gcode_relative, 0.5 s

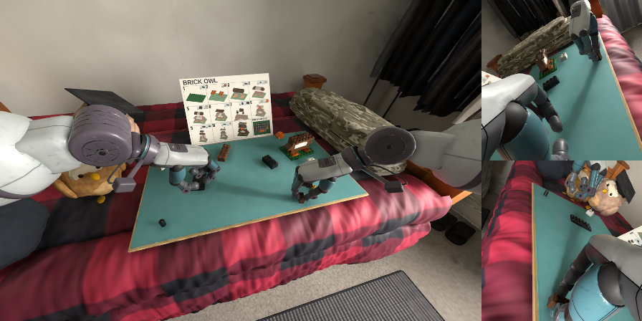R 532 -259 48, 3 8 -100, 37 93 9, 1, tips 21 43 153, 25 74 154, 9 55 79. L 575 53 112, 5 -9 -99, -41 91 -10, 3, tips 24 -42 133, 26 -75 135, 9 -54 93. Camera 263 -13 480, 73 -12 -68, -16 -99 0

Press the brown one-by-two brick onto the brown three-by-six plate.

T1 G91 G1 X0.0 Y0.0 Z0.0 A0.0 B0.0 C0.0 S0.1
T2 G91 G1 X-45.4 Y92.4 Z-17.8 A-1.4 B-0.5 C-18.6 S2.6
